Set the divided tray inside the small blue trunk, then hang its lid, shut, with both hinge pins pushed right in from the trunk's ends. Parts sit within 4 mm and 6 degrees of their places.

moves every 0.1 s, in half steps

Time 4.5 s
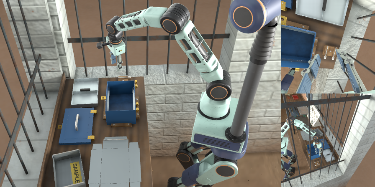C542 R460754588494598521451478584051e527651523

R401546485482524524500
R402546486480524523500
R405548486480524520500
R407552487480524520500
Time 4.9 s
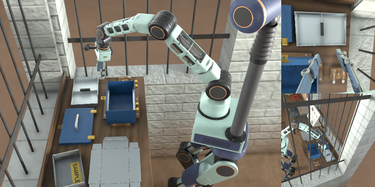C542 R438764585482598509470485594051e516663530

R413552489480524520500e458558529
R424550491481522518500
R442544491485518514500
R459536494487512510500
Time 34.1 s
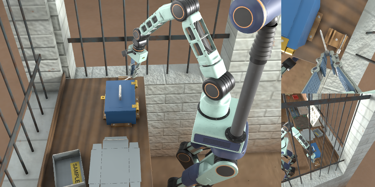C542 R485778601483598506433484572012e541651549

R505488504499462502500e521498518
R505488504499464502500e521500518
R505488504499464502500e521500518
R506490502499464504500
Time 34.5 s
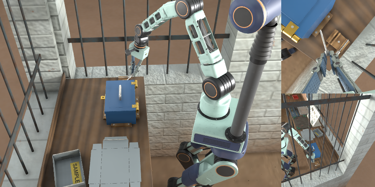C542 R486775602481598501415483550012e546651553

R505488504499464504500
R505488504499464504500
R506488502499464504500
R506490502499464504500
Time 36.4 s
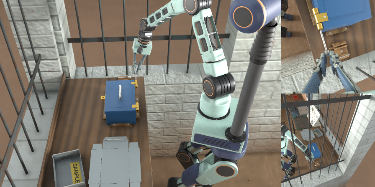C542 R489772600477597489403476496012e555652560

R498500489
R500500490
R501500488
R501500488
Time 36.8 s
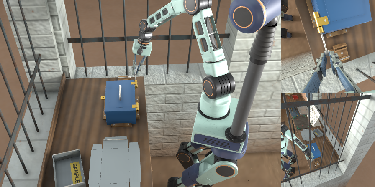C542 R489772598477597489403476496012e555651558

R501500488
R500500490
R500500490
R501500488
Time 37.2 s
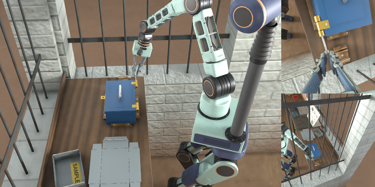C542 R489772595477597489403476496012e555650557

R501500488
R500500490
R500500490
R501500488
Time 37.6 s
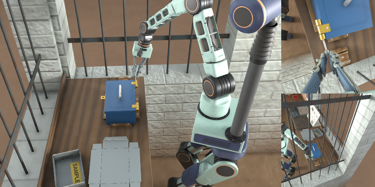C542 R489772593477597489403476496012e556649556

R501500488
R501500488
R500500490
R500500490
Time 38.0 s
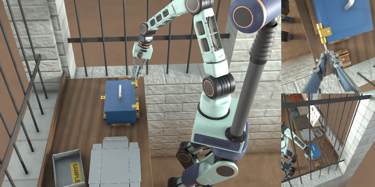C542 R489772591477597489403476496012e556648555

R500500490
R501500488
R501500488
R501500488
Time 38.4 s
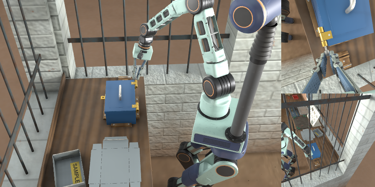C542 R489772589477597489403476496012e556647554

R500500490
R500500490
R500500490
R500500490
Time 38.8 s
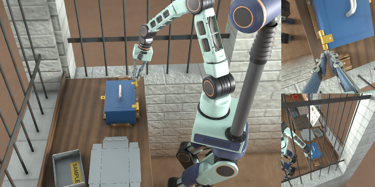C542 R489772586477597489403476496012e556647553

R500500490
hold
hold
R500500497497500500518
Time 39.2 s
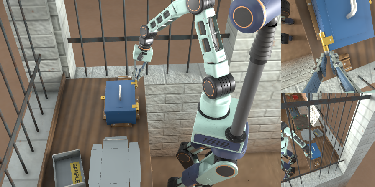C542 R489772585477597489403476496012e557646552

hold
R500500497500500500500
hold
hold
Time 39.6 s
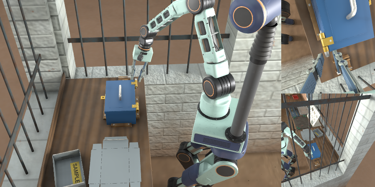C542 R489772585477597489403476496030e557646552

hold
R500500503
R498498509500502500500
R498496516500504500500
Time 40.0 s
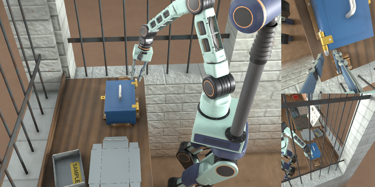C542 R489771586476597489403476497030e557647552

R496496522498510499500
R495496526500516497500
R494498525500524497500
R496500522500530497500
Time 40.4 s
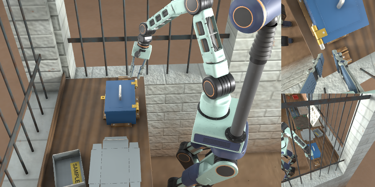C542 R488771591477597492403478511030e555647553

R496502519500534497500
R497504518500536497500
R495504516500536497500
R497504518500536497500
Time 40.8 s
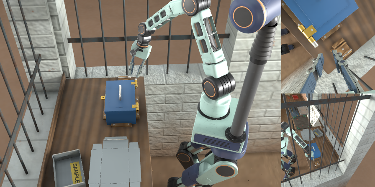C542 R487771595477597497408480534030e552648551

R496506515500536497500
R495506516500536497500
R495504516501534498500
R495504516500534500500
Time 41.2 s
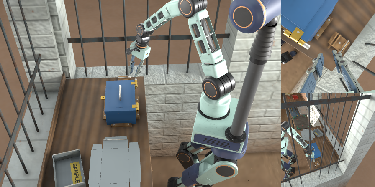C542 R486772599479598503422481560030e549648550

R496506515500536500500
R497506518502536501500
R496506515502536501500
R496506515500536503500
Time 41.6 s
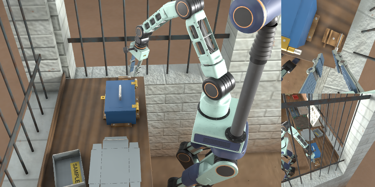C542 R485774602479597508439481577030e545649548

R496508515500534503500
R496508515500534503500
R495508514500536503500
R495510514500536503500
